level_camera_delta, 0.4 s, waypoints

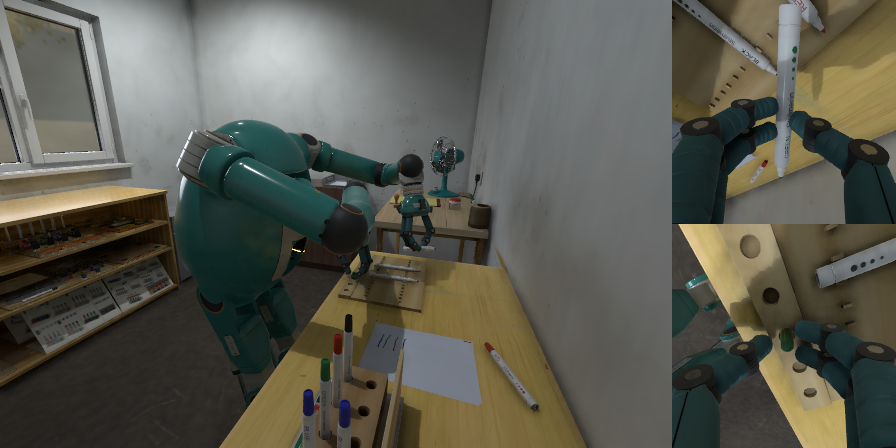R 57 393 829, 1 100 1, 80 0 -60, 18, tips 0 -18 146, 12 17 146, -12 17 147. L 247 308 826, 12 94 -31, 93 0 37, 7, tips 0 13 145, 12 -12 146, -12 -12 146. Base. Camera 428, 0 28 96, 100 -1 0

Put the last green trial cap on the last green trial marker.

R500502500500500500493t500504500i500497501m500495500 L500500500500500500493t500477488i500519492m500519491 B499500500
